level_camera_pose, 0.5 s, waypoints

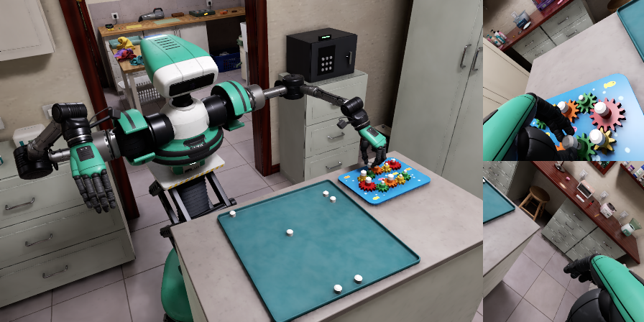R -393 517 722, -1 100 0, 50 0 -87, 96, tips 15 -12 123, 21 106 124, 4 106 125, -13 107 122, -28 104 102. L 431 718 1098, 1 100 0, -72 0 69, 13, tips 16 -30 125, 25 -58 126, 7 -59 125, -10 -41 58, -22 -41 52. Base. Camera 1665, -4 52 85, 100 7 0
R402629431499600500550500413096t500500500i500500500m500500500r500500500l500500500 L608679524501600500428500569013t500500500i500500500m500500500r500500500l500500500 B500500500

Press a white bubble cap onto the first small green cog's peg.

L608682524501600500428500569000t501491498i499506498m500502499l501500501
